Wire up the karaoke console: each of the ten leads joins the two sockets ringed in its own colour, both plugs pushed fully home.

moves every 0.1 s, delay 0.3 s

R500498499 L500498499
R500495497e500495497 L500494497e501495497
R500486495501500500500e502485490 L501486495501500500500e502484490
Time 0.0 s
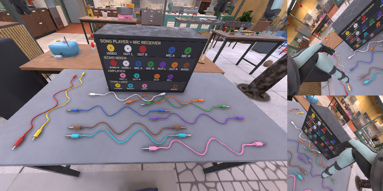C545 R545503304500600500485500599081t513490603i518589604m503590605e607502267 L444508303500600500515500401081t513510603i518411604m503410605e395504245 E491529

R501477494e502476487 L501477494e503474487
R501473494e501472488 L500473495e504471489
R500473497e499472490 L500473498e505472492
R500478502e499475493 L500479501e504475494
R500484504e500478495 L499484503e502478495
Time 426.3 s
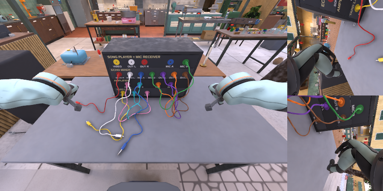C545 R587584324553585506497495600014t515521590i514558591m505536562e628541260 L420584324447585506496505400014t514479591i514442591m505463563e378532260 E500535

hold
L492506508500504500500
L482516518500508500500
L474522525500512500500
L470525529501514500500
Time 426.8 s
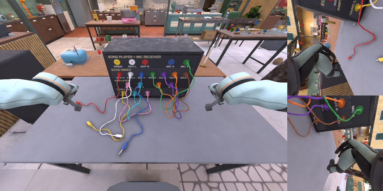C545 R587584323553585506498495600014t515521590i514558591m505536562e628541260 L419584325447585507495505400014t514479591i514442591m505463563e379533260 E500535

L469526531501514500500
L470526531501514500500
L471528530501514500500
L471530529501512500500
L474534527501508499500
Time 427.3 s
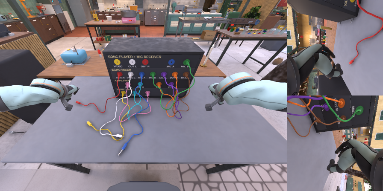C545 R587584323553585506497495600014t515521590i514558591m505536562e629541259 L405598341450585518473504404014t514479591i514442591m505463563e376538255 E500535

L477537523501504499500
L482532518501502500500
L487524513e507514515
L493513507
hold
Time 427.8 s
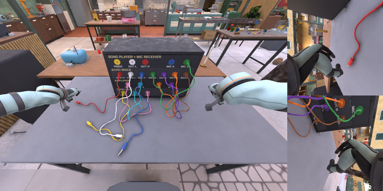C545 R587584323553585506497495600014t515521590i514558591m505536562e629541259 L391617356454585526459505409014t514479591i514442591m505463563e377547261 E500535

hold
hold
hold
hold
hold
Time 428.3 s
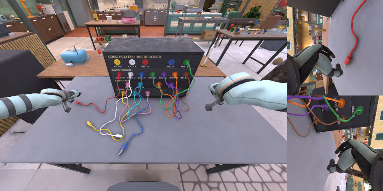C545 R587584323553585506498495600014t515521590i514558591m505536562e629541259 L389622359454585526458506409014t514479591i514442591m505463563e378550264 E500535

L501498500
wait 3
L500510498500501500500
L501521498500502500500
L501523498
L501519499
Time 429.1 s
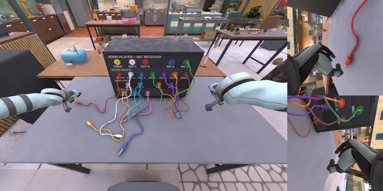C545 R587584323553585506498495600014t515521590i514558591m505536562e629541259 L389622359454585526458506409014t514479591i514442591m505463563e379550264 E500535

L500510499
hold
hold
Lt500497500i500503500
Lt500495500i500505500
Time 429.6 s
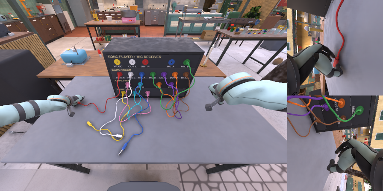C545 R587584323553585506497495600014t515521590i514558591m505536562e629541259 L389632359455585527457505410014t514479591i514442591m505463563e380557266 E500535

hold
Li500505500
Li500505500
Lt500499500i500505500
Lt500498500i501505500
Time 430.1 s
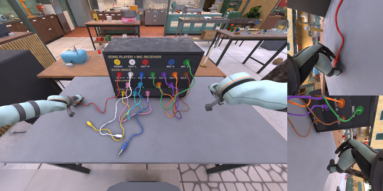C545 R587584323553585506498495600014t515521590i514558591m505536562e629541259 L389632359455585527457505410008t514475591i515446591m505463563e379557266 E500535

Lt500499500i500501500
Lt500499499i500502499m500500499
Lt501496497i501505497m500500497
Lt501494497i502507496
Lt501494497m500500497
